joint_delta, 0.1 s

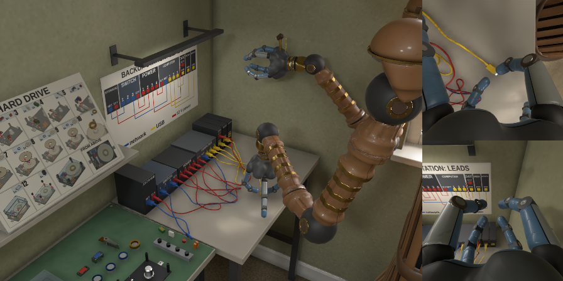R joints 81 17 -73 134 11 -55 144, 736 -343 439, 99 -1 -14, -11 -70 -70, 42, tips 0 -31 179, 31 0 179, 0 31 179, -31 0 179. L joints 20 13 -61 104 13 -105 72, 515 -45 18, 4 -7 -100, -88 -47 -1, 26, tips 0 23 163, 146 0 157, 0 -23 163, -146 0 157. Torso joints 455. Base. Camera -12 1209 1011, 45 -74 -49, -85 -52 0

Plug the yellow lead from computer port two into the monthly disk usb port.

R501500499501500500499500t500500500i500500500m500500500r500500500 L490498506476498516524499t500500500i499500501m500500500r500500500 B500500500
